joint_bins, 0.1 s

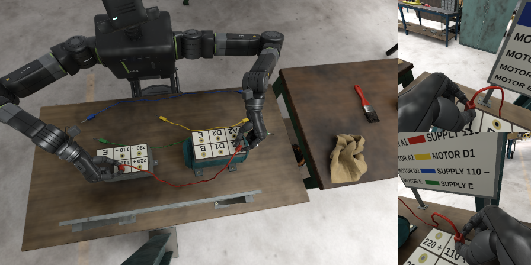R joints 108 58 -84 111 -90 42 -117, 555 -107 924, -6 69 -72, 99 12 4, 2, tips 18 34 123, 18 59 125, 7 45 63, -10 43 56, -22 42 51. L joints 127 82 -90 118 74 -61 93, 549 331 985, 42 -56 -72, -80 -60 0, 3, tips 20 -34 124, 17 -58 125, 6 -45 63, -10 -43 56, -22 -42 51. Torso joints 128. Base. Camera 721 114 1647, -34 11 -93, 15 99 6

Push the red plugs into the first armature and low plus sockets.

128 128 128 128 128 128 128 0 128 128 128 128 128 128 128 128 128 128 128 128 128 128 128 128 129 128 128 128 128 127 0 128 128 128 128 128 128 128 128 128 128 128 128 128 128 128 128 128 128 128
